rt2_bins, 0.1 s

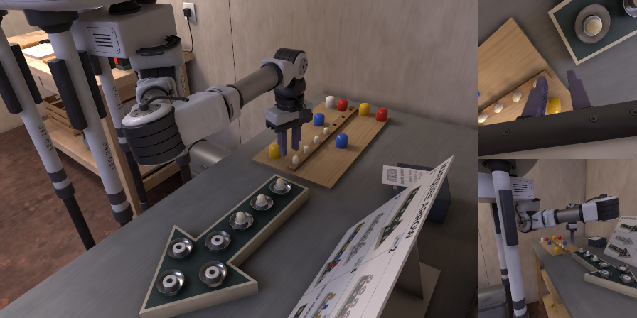R 572 57 111, 0 0 -100, -53 -85 0, 30. Base. Camera 831 -654 597, -42 72 -56, 89 46 -7

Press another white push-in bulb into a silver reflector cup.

0 130 146 128 128 128 128 186 128 128 128
